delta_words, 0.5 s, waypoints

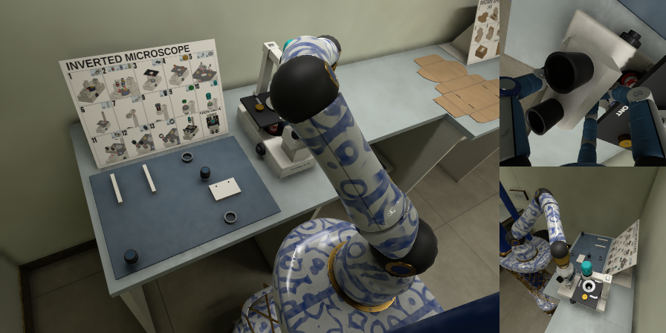R 230 612 629, 3 100 -4, -47 4 88, 41, tips 0 -44 146, 7 19 139, -7 19 140. Base. Camera 754, 11 78 62, 99 -14 0

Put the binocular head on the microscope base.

R down 2 tipaway 0 open 5t500498500i503501500m497501500 B500500500
